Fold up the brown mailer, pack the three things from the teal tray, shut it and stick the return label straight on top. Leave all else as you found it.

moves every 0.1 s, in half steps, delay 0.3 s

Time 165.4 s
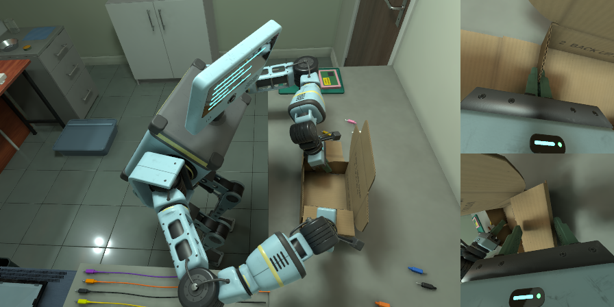C550 R560712353538578550484558420065e469683300 L572726415549586490480500402002e560673496

R504512509471502502495
R503516502466502504500
R504516500466502504495
R505518498467502502500
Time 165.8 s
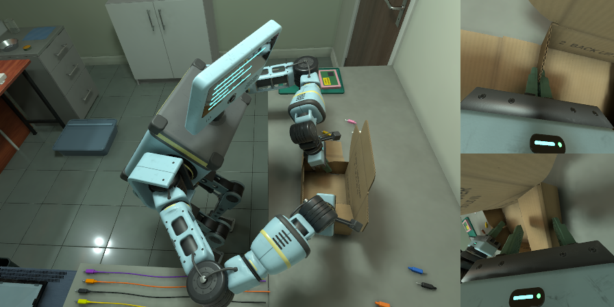C550 R562712360538584539483548414060e474680302 L572726415549586490480500402002e560673496

R506518497467500502495e528472523
R508520493468500505500
R508524493469500506500
R508530491476500505500
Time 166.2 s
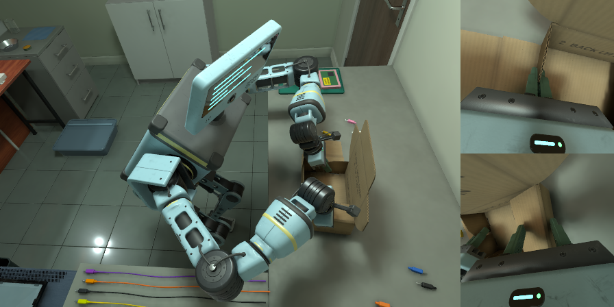C550 R562714360537592516481524405051e480674306 L572726415550586490480500402002e560673496

R510530487483500502509
R509534480486500501500
R510532474487500499514
R507530467488500498500
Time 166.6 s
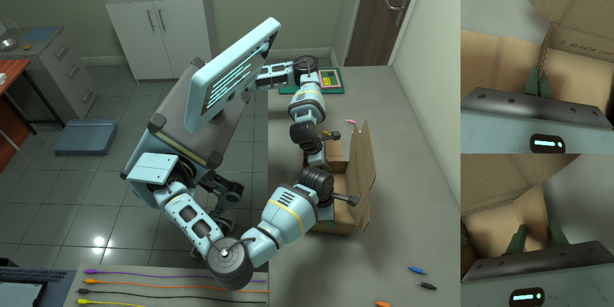C550 R563719359534594496481502402046e486670311 L572726415550586490480500402002e560672496

R505526464490500497512
R503518463491500500500
R501510466490500501500
R500508468491500500500
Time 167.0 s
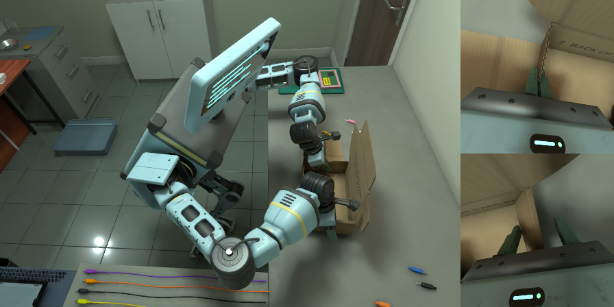C550 R564725353534593486481492402068e487672312 L572726415550586490480500402002e560672496

R501508470493500496500
R501508473492498493500
R504502484493496489500
R508498486492496482500
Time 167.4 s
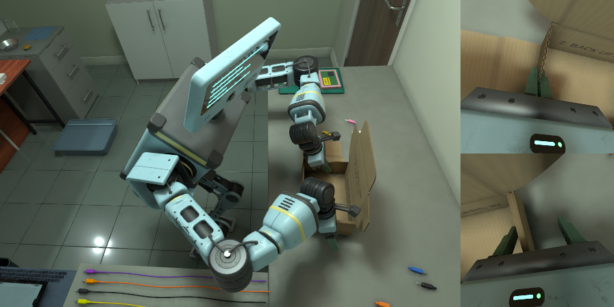C550 R564726348534592480481486403080e486673310 L572726415550586490481500402002e560672495

R510494487490496476500
R507498488492498482500e484498488
R506502490
hold
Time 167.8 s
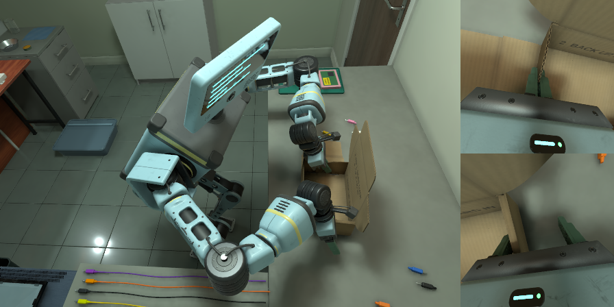C550 R564726345540589477482483403080e483673309 L572726414549586490481500402002e560672495

hold
R505512491
R505518491
R505526491
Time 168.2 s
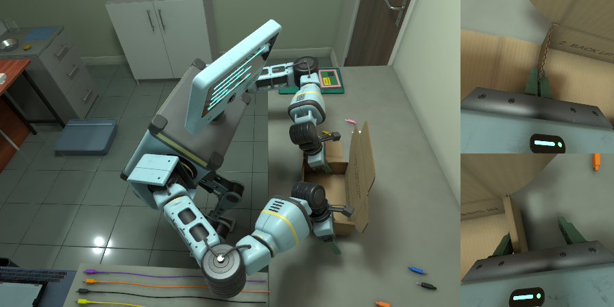C550 R565725345546585475482482403080e482673308 L572726414549586490480500402002e560673495

R504532493
R502538492
R503542495
hold
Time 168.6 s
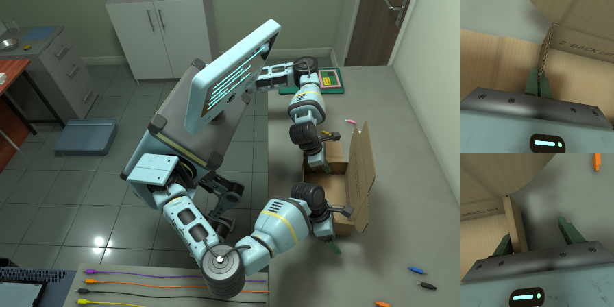C550 R565726345547585476481483403080e482673308 L572726414549586490480500402002e560673495

hold
R502538492
hold
R503538490
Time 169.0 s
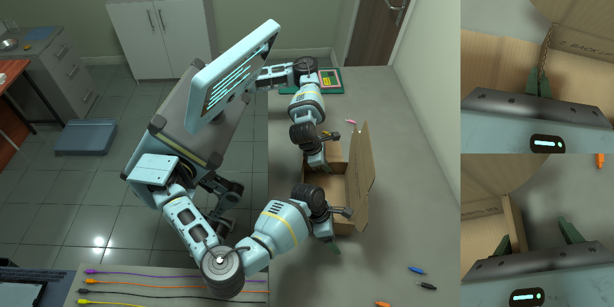C550 R565726345546586477481484403080e482674307 L572726415549586490481500402002e560673495

R502538488488500498500
R503536483
R502536480485500498500
R501538478483500497500
R500538475485500498500
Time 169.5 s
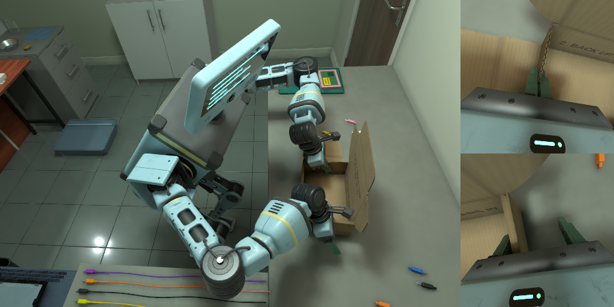C550 R565726345546586477482484403080e482674307 L572726415549586490481500402002e560673495

R500538472485500498500
hold
hold
R501530478489502496500
R503522483493502496500 L506520506502502501500
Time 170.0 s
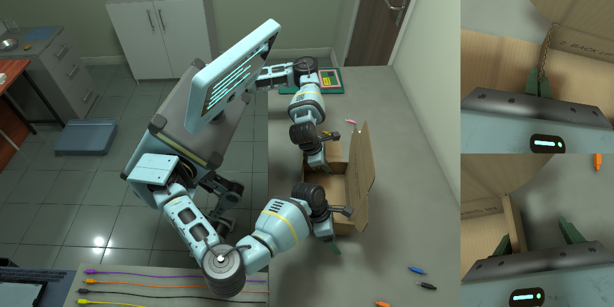C550 R565726345545586475482481403081e482673308 L572726415549586490481500402002e560673495

R504512489496502495500 L506516506
R504506493496502495500 L504512505502502505500
R504504493496500495500 L502508504
R504508493 L502504505502502508500
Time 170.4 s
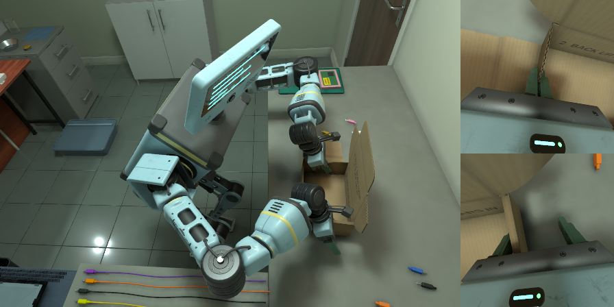C550 R565726345545586476482482403081e482674308 L572726414549586490480500402002e560673495

R503514490 L500504504
R503522490495500497500
R501530489493500496500e502504501
R502538488e503508502
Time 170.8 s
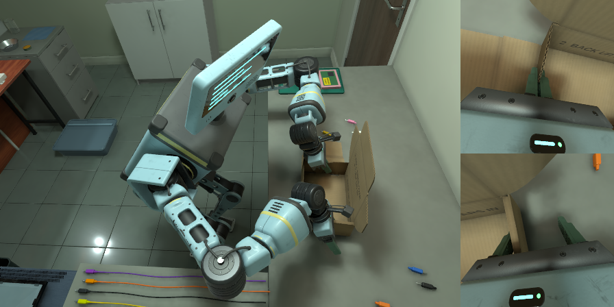C550 R565725345546586476482482403080e482673307 L572726414549586490480500402002e560673495

R501546487491502500500
R502550485
R502550485
R502550485
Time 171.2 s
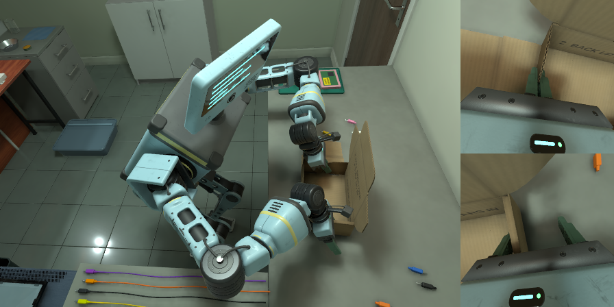C550 R565726345547585476482483403080e482673307 L572726414549586490480500402002e560673495

hold
hold
R502534488 L502502504502502508523
R503520490490500497500
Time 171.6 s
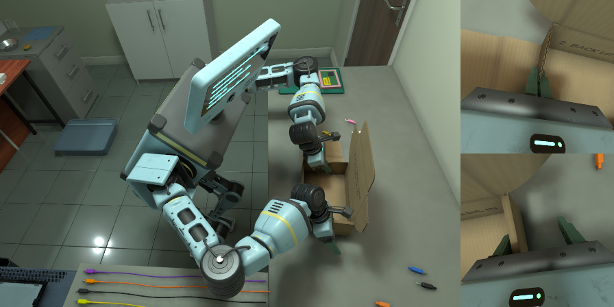C550 R565726345546586477482483403080e482673307 L572726414549586490480500402002e560673495

R504508493491500495500
R504498493 L503500499500502504500
R505498496 L501496498
L500490500
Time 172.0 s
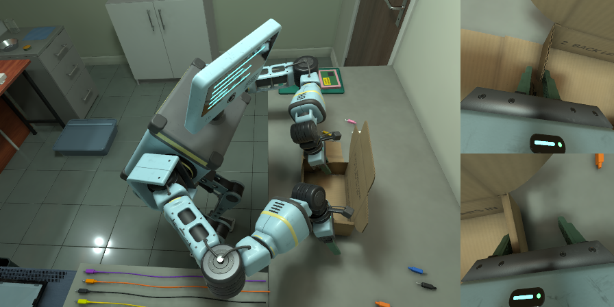C550 R565726345545586477482483403080e482673307 L572726415547588491480500402025e560673495

L498488499
R500506500 L498490499
R500512500
R501518498 L500498500
